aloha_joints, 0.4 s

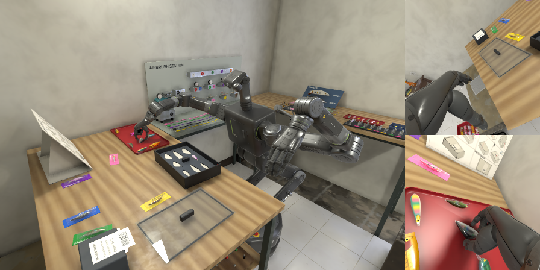R joints 122 63 -104 95 67 -69 58, 616 -395 23, 1 0 -100, 93 -38 1, 23, tips 15 20 125, 15 73 125, 6 44 75, -9 41 66, -21 39 60. L joints 80 105 -21 110 100 -94 22, 352 490 218, 0 0 -100, -98 -17 0, 96, tips 15 12 123, 21 -106 124, 4 -106 125, -13 -107 122, -28 -104 102. Torso joints 127. Base. Camera 911 929 625, -45 -79 -41, -87 49 0
[1.392, 1.840, -0.369, 1.920, 1.741, -1.644, 0.377, 1.00, 0.015, 0.012, 0.123, 0.021, -0.106, 0.124, 0.004, -0.106, 0.125, -0.013, -0.107, 0.122, -0.028, -0.104, 0.102, 2.124, 1.107, -1.813, 1.655, 1.163, -1.201, 1.020, 0.24, 0.015, 0.020, 0.125, 0.015, 0.073, 0.125, 0.006, 0.044, 0.075, -0.009, 0.041, 0.066, -0.021, 0.039, 0.060, 0.127, 0.000, 0.000, 0.000]

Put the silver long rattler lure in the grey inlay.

[1.391, 1.839, -0.370, 1.920, 1.740, -1.643, 0.377, 1.00, 0.015, 0.012, 0.123, 0.021, -0.106, 0.124, 0.004, -0.106, 0.125, -0.013, -0.107, 0.122, -0.028, -0.104, 0.102, 2.113, 1.109, -1.814, 1.656, 1.158, -1.189, 1.022, 0.03, 0.016, 0.031, 0.123, 0.016, 0.065, 0.125, 0.006, 0.043, 0.073, -0.010, 0.041, 0.066, -0.021, 0.039, 0.059, 0.127, 0.000, 0.000, 0.000]
